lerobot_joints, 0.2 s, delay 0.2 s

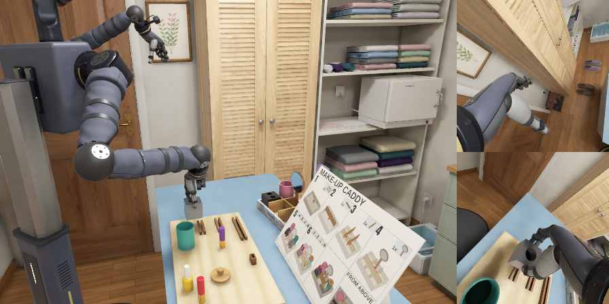R joints -53 27 38 118 -99 65 108, 200 -397 123, 0 0 -100, 70 71 0, 52, tips 15 12 124, 24 79 125, 6 79 126, -10 43 56, -22 42 51. L joints 103 20 -71 87 67 -98 62, 590 42 577, 0 0 -100, -100 0 0, 96, tips 15 12 123, 21 -106 124, 4 -106 125, -13 -107 122, -28 -104 102. Torso joints 917. Base. Camera -603 -1008 632, 82 47 -32, 49 -87 -3
{"right_j1.pos": -53.1, "right_j2.pos": 27.2, "right_j3.pos": 37.6, "right_j4.pos": 118.0, "right_j5.pos": -99.1, "right_j6.pos": 65.4, "right_j7.pos": 108.2, "right_grip.pos": 54, "right_thumb_x.pos": 15.2, "right_thumb_y.pos": 11.9, "right_thumb_z.pos": 124.3, "right_index_x.pos": 23.9, "right_index_y.pos": 79.3, "right_index_z.pos": 125.1, "right_middle_x.pos": 6.1, "right_middle_y.pos": 79.1, "right_middle_z.pos": 125.5, "right_ring_x.pos": -10.1, "right_ring_y.pos": 42.8, "right_ring_z.pos": 56.1, "right_little_x.pos": -21.8, "right_little_y.pos": 41.8, "right_little_z.pos": 51.3, "left_j1.pos": 102.9, "left_j2.pos": 19.6, "left_j3.pos": -71.1, "left_j4.pos": 86.7, "left_j5.pos": 66.6, "left_j6.pos": -98.3, "left_j7.pos": 61.5, "left_grip.pos": 100, "left_thumb_x.pos": 15.1, "left_thumb_y.pos": 12.0, "left_thumb_z.pos": 123.1, "left_index_x.pos": 21.1, "left_index_y.pos": -105.7, "left_index_z.pos": 124.2, "left_middle_x.pos": 4.0, "left_middle_y.pos": -106.2, "left_middle_z.pos": 125.3, "left_ring_x.pos": -12.5, "left_ring_y.pos": -106.9, "left_ring_z.pos": 121.6, "left_little_x.pos": -28.1, "left_little_y.pos": -104.4, "left_little_z.pos": 102.2, "t1.pos": 917.1, "forward.pos": 0.0, "left.pos": 0.0, "turn_left.pos": 0.0}

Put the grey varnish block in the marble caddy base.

{"right_j1.pos": -46.4, "right_j2.pos": 31.3, "right_j3.pos": 43.8, "right_j4.pos": 108.7, "right_j5.pos": -99.3, "right_j6.pos": 64.3, "right_j7.pos": 120.3, "right_grip.pos": 39, "right_thumb_x.pos": 15.9, "right_thumb_y.pos": 26.9, "right_thumb_z.pos": 122.8, "right_index_x.pos": 23.2, "right_index_y.pos": 73.8, "right_index_z.pos": 124.7, "right_middle_x.pos": 5.6, "right_middle_y.pos": 70.7, "right_middle_z.pos": 123.7, "right_ring_x.pos": -10.3, "right_ring_y.pos": 43.0, "right_ring_z.pos": 55.6, "right_little_x.pos": -21.3, "right_little_y.pos": 41.7, "right_little_z.pos": 51.7, "left_j1.pos": 102.9, "left_j2.pos": 20.0, "left_j3.pos": -71.0, "left_j4.pos": 87.0, "left_j5.pos": 66.7, "left_j6.pos": -98.3, "left_j7.pos": 61.6, "left_grip.pos": 100, "left_thumb_x.pos": 15.1, "left_thumb_y.pos": 12.0, "left_thumb_z.pos": 123.1, "left_index_x.pos": 21.1, "left_index_y.pos": -105.7, "left_index_z.pos": 124.2, "left_middle_x.pos": 4.0, "left_middle_y.pos": -106.2, "left_middle_z.pos": 125.3, "left_ring_x.pos": -12.5, "left_ring_y.pos": -106.9, "left_ring_z.pos": 121.6, "left_little_x.pos": -28.1, "left_little_y.pos": -104.4, "left_little_z.pos": 102.2, "t1.pos": 916.9, "forward.pos": 0.0, "left.pos": 0.0, "turn_left.pos": 0.0}
